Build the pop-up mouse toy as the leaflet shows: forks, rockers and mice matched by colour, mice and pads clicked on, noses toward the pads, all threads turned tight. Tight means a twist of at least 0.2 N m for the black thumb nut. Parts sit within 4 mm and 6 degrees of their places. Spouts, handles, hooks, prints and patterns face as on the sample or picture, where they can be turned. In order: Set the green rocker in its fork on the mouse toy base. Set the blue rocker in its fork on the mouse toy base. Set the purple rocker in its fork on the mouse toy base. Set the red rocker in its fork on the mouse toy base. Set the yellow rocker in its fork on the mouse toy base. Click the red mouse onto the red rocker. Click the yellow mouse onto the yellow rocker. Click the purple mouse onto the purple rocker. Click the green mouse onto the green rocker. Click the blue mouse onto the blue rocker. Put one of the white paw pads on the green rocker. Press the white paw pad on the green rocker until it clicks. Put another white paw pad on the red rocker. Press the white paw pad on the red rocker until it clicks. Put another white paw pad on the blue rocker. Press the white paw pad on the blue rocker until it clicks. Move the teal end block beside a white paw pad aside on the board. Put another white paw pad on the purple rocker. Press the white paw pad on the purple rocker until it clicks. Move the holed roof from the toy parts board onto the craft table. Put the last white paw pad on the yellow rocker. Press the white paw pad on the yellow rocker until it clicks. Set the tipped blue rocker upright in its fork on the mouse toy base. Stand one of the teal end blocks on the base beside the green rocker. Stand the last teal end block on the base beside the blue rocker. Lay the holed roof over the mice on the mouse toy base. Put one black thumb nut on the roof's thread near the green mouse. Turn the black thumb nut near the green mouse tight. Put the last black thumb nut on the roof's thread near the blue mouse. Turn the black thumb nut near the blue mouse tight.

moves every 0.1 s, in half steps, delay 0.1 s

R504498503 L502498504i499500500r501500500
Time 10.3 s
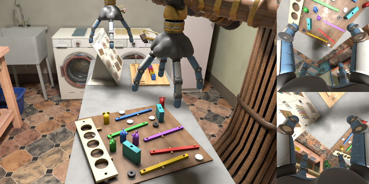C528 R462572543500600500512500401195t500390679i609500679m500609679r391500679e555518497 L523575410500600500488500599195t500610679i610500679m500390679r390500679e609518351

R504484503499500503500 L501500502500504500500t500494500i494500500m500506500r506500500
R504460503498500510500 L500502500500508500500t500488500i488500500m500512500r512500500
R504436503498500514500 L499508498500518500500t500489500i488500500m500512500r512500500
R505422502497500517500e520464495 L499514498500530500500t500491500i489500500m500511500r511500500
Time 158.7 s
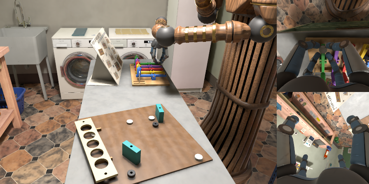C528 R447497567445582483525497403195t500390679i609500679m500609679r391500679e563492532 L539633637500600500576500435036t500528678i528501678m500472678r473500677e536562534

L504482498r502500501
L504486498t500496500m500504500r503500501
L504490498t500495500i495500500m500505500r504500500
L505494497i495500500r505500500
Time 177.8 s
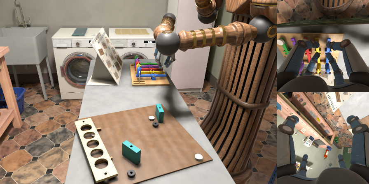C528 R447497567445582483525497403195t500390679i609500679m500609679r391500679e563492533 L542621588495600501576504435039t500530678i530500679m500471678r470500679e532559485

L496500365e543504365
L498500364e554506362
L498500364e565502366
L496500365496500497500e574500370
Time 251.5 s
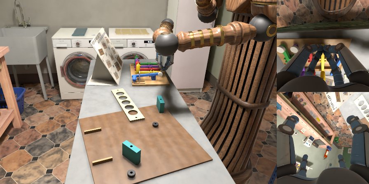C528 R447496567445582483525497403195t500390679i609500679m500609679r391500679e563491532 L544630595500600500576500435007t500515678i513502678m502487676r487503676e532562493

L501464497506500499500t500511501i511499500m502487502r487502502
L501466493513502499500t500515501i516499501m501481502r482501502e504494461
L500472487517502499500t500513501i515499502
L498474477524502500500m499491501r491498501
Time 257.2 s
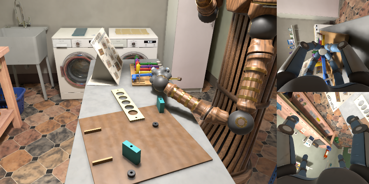C528 R447497567445582483525497403195t500390679i609500679m500609679r391500679e563491532 L536633570509523597573565478025t500522677i522500678m500477677r478500678e614635445

L502492504494500501500e481486487
L502486504487502501500e467474476
L501484502484502503500e459468475
L502484504482502504500t500489494i481500489m501518490r519500490
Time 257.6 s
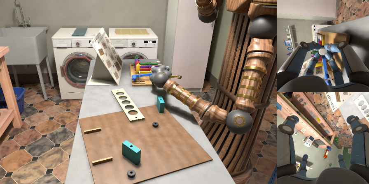C528 R447497567445582483525497403195t500390679i609500679m500609679r391500679e563491532 L536632570510527596572564474025t500522677i522500678m499477677r478500677e611632442

L502488504482502504500t500487493i478501487m501521488r522500488
L502490504486502502500t500485492i475501485m501524486r524500486
L502494504490502502500t500484491i474501484m501525485r525499484
hold
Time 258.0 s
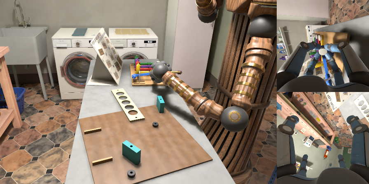C528 R447497567445582483525497403195t500390679i609500679m500609679r391500679e563491532 L536630571511541591570561464024t500521677i522499678m499478677r478501677e602626437

Lm502524485r525499485
hold
hold
hold
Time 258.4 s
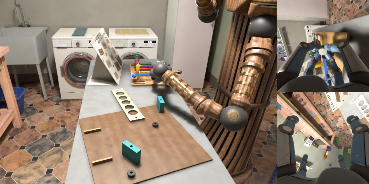C528 R447497567445582483525497403195t500390679i609500679m500609679r391500679e563491532 L536630571511541590570561463024t500521677i522499678m500478677r478500677e601624437

L501500502498500501500
L501498502496500500500
L502496504492500502500
L500494504486502502500
L501494506479504503500
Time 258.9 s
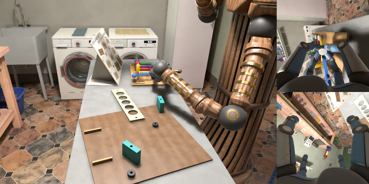C528 R447497567445582483525497403195t500390679i609500679m500609679r391500679e563491532 L536630571511544589570560461024t500521677i522499678m500478677r478500677e599623436

L503492507473504504500i474502484r524498486
L502490510468504506500
L503490512467502509500e417426497
L504490514466500512500
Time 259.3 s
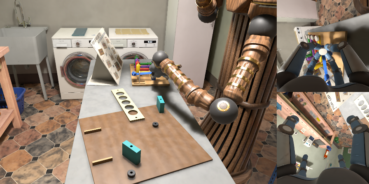C528 R447497567445582483525497403195t500390679i609500679m500609679r391500679e563491532 L536629571512561578567553448024t500521677i522500678m500478677r478500677e585611434

L505492515466498512500
L505496515466498512500
L508498516465496510500
L509500520462494509500
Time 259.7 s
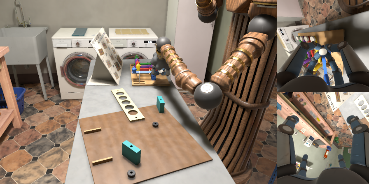C528 R447497567445582483525497403195t500390679i609500679m500609679r391500679e563491532 L536628573506580559563543436024t500521677i522500678m500478677r478500677e567596437

L512498521464494508500
L514498520466494507500
L518498520464494504500e431434579
L520498519462494500500e435436588
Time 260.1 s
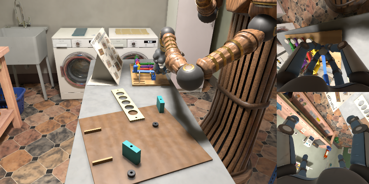C528 R447497567445582483525497403195t500390679i609500679m500609679r391500679e563491532 L538629576499592539564530429024t500521677i522500678m500478677r479499677e550582450

L518496520464494499500e444444593
L516496519466494498500t500487493i477501486m500522487r520500488
L514496516465494496500t500491495i482501490m499517491r516501492
L513498514465496496500
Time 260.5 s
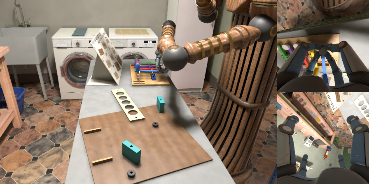C528 R447497567445582483525497403195t500390679i609500679m500609679r391500679e563491532 L542628579498600509568508427024t500521677i522501678m501478677r479499677e538569471

L510498513471498498500i482500490e475446578
L507498510477498498500t500490495e480432560
L503498505484500499500t500489494i481500489m500518489r518500490e488454536
L501498502491500500500t500490495i482500490m500517490r516500491
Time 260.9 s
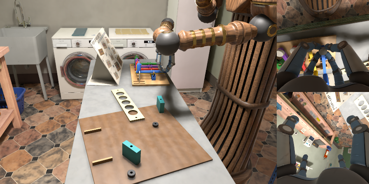C528 R447497567445582483525497403195t500390679i609500679m500609679r391500679e563491532 L544628581501599486570490429024t500522677i522501678m500478677r478500677e532557488

hold
L502500499
hold
hold
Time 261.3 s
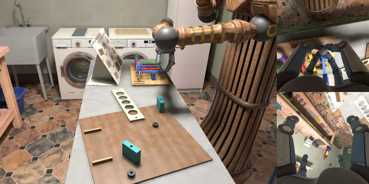C528 R447497567445582483525497403195t500390679i609500679m500609679r391500679e563491532 L544628581501598482570486430024t500522677i522501678m500478677r478500677e531555491

L503498501
hold
hold
L502498499
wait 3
L504502498501500502500
L504504498504498503500
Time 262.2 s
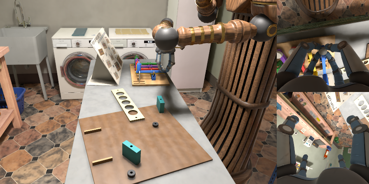C528 R447497567445582483525497403195t500390679i609500679m500609679r391500679e563491532 L544628581501598482570487429024t500522677i522501678m500478677r478500677e531555491

L504506498506496504500
L504508498507498506500
L504508498504498505500
L504508500
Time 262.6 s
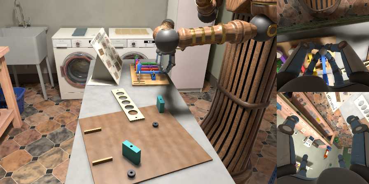C528 R447497567445582483525497403195t500390679i609500679m500609679r391500679e563491532 L544630581499599486571491430024t500522677i522501678m500478677r478500677e532557488

L503508501
L501510502
L500510500501500502500
L502510499
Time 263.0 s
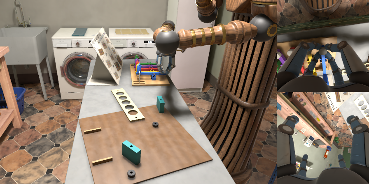C528 R447497567445582483525497403195t500390679i609500679m500609679r391500679e563491532 L544632581498599487572492431024t500522677i522501678m500478677r478500677e532558488

L504510498
L503510501
L503508501
L502506499
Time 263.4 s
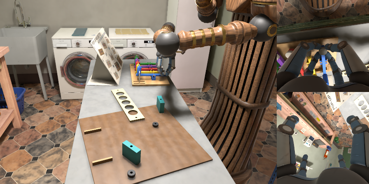C528 R447497567445582483525497403195t500390679i609500679m500609679r391500679e563491532 L544635581498599487572493431024t500522677i522501678m500478677r478500677e532560488

hold
hold
L503498501
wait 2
L503500501
Lt500492496i487499493m501513493r512500494
L503500501t500497499i495500498m500505498r504500498
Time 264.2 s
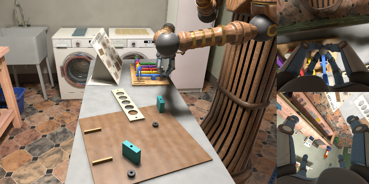C528 R447497567445582483525497403195t500390679i609500679m500609679r391500679e563491532 L544636581498599487572493431024t500522677i522501678m500478677r478500677e532561488

Lt500501500i501500500m500499500r499500500
Lt500501500i501500500m500499500r499500500
Lt500502500i502500500m500499500r499500500
Lt500502499i502500499m500498499r498500499
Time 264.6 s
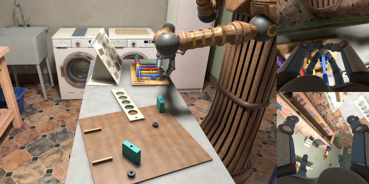C528 R447497567445582483525497403195t500390679i609500679m500609679r391500679e563491532 L544636581498599487572493431028t500524678i524500678m500476678r476500678e532561488

Lt500503499i502500499m500498499
Lt500502500i502500500r498500500
hold
Lt500501501i503500501m500498501r498500501
Lt500502501m500498501r498500501
Lt500502501m500497501r498500501
Lt500502501i502500501r498500501
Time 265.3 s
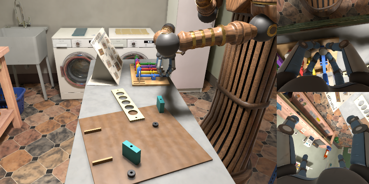C528 R447497567445582483525497403195t500390679i609500679m500609679r391500679e563491532 L544636581498599487572493431036t500528678i528500678m500472678r472500678e532561488

L502496499m500498501
L502476499
L500454496500502500500e497472488
L499438483501508497500e499464478
L497432470501514497500t500503500i503500500m500498500r497500500e502464462
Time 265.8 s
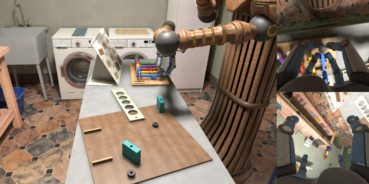C528 R447497567445582483525497403195t500390679i609500679m500609679r391500679e563491532 L544631581497599487571493430039t500529679i529500679m500470679r471500678e532557487

L495452452501522497500t500508500i507500500m500493500r492500500e508474446
L492480435500530496500t500507500e514490427
L489494417502538495500e524494405
L486496400502544495500
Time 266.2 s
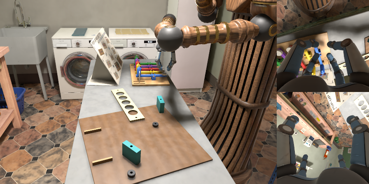C528 R447497567445582483525497403195t500390679i609500679m500609679r391500679e563491532 L542621571498599489558492419050t500535679i534500679m500466679r466500678e534552476

L483496389502548495500
L482494382504552494500e560498370
L483496380504556494500e571492369
L483496380502556495500e578492379
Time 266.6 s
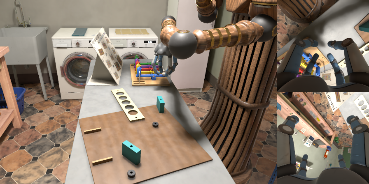C528 R447497567445582483525497403195t500390679i609500679m500609679r391500679e563491532 L539620550498600492530493405053t500536679i536500679m500463679r464500678e544551448

L483496380500556496500e584494388
L483496380501556497500e590490396
L483496384503554496500e592492408
L483494389503552496500e592496419
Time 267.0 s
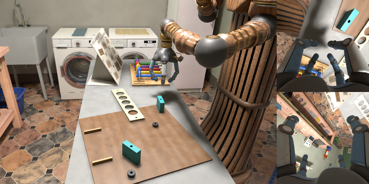C528 R447497567445582483525497403195t500390679i609500679m500609679r391500679e563491532 L534620519499600496481496402053t500536679i536500679m500463679r463500678e563549422

L484494401502546499500e581494438
L489498419502538499500e566496453
L491500438500530500500
L491504453500524500500
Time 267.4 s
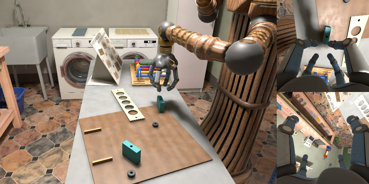C528 R447497566445582483525497403195t500390679i609500679m500609679r391500679e563491532 L531619497500600500448500414053t500536679i536500679m500463679r463500678e582548407

L495518471500514500500
L499528485498508501500
L500518496
L501504502
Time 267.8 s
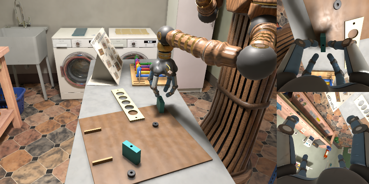C528 R447497567445582483525497403195t500390679i609500679m500609679r391500679e563491532 L529623489500600500438500422053t500536679i536500679m500463679r463500678e588550404

hold
hold
hold
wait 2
L500498504
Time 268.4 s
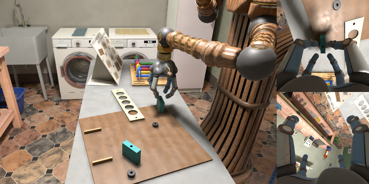C528 R447497567445582483525497403195t500390679i609500679m500609679r391500679e563491532 L529624489500600500438500422053t500536679i536500679m499463679r463500678e588550404

hold
hold
hold
L504508503500498500500
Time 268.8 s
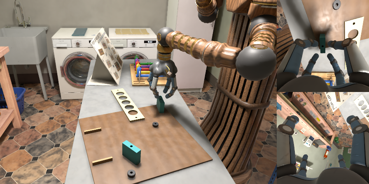C528 R447497567445582483525497403195t500390679i609500679m500609679r391500679e563491532 L529624489500600500438500422053t500536679i536500679m499463679r463500678e588550404

L504520505
L502536504500498500500
L501544502500498500500t500498500i497500500m501503500r502500500
L501538502t500495500i494500500m501505500r504500500e501520502
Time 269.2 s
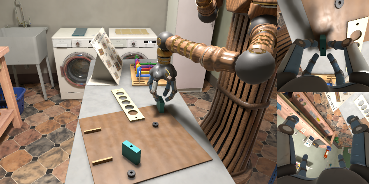C528 R447497567445582483525497403195t500390679i609500679m500609679r391500679e563491532 L529630489500600500439500421053t500536679i536500679m500463679r463500678e588554404

L502524504e502510499
L502510504t500495500m500505500r504500500
Lt500499500m500501500r501500500
Lt500496498i493500497m500506497r505500498
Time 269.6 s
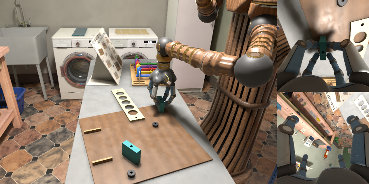C528 R447497567445582483525497403195t500390679i609500679m500609679r391500679e563491532 L529635489500600500439500421042t500531679i530500679m500469679r468500679e588556404

Lt500498500i497500500m500502500r501500500
Lt500497500m500503500r504500500
Lt500502501i502500500r502500501
Lt500499499i496500498m500502499r502500499
Lt500494497i488500495m500509496r508500496
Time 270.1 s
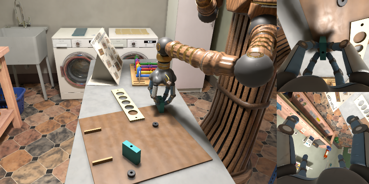C528 R447497567445582483525497403195t500390679i609500679m500609679r391500679e563491532 L529635489500600500439500421037t500529679i528500679m500472678r471500679e588556404

Lt500488494i481500491m500516492r515500492
Lt500487494i481500490m499517491r517499491
Li483502491
Lt500490495i483503491m498513493
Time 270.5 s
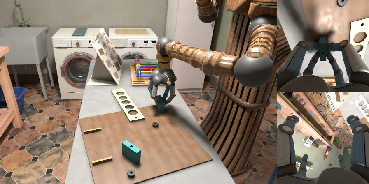C528 R447497567445582483525497403195t500390679i609500679m500609679r391500679e563491532 L529635489500600500439500421030t500526677i524498677m501476676r474502676e588556404

Li484504492
Lr514497493
L501494502i484505491
L502474504
L503448505500498500500
L499420516500496500500
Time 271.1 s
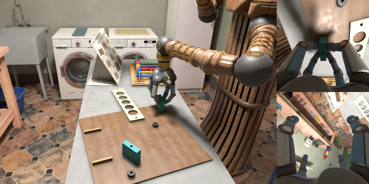C528 R447497567445582483525497403195t500390679i609500679m500609679r391500679e563491532 L529632489500600500439500421030t500526677i524498677m501476676r474502676e588555404

L494404529500492500500e469448514
L492416548500488500500i484506491m497513493r514496493e455454526
Re496500502 L489442565500484500500e442470536
L484468583499478498500e426480550
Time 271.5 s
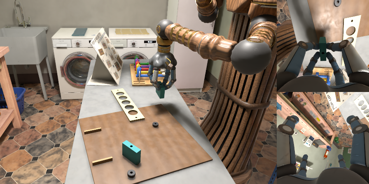C528 R447496567445582483525497403195t500390679i609500679m500609679r391500679e563491532 L528614495500600500444500417030t500526677i524498677m501476676r474502676e582545407

L480482598499474498500
L478486612500470500500i483507491m496512494r514495493
L478488623501466502500e411496588
L478486627501466502500e414490598
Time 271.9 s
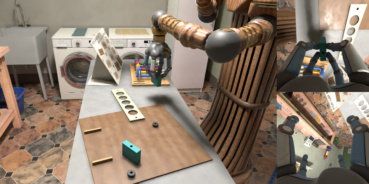C528 R447497567445582483525497403195t500390679i609500679m500609679r391500679e563491532 L523609516501600499462500408030t500526677i524498677m501476676r474501676e564542421

L475486626501466502500e422492598
L475486626503466501500e429496604
Re490502502 L477486626502466499500i483508491r514494493e437494609
L476486624501466502500e444490615
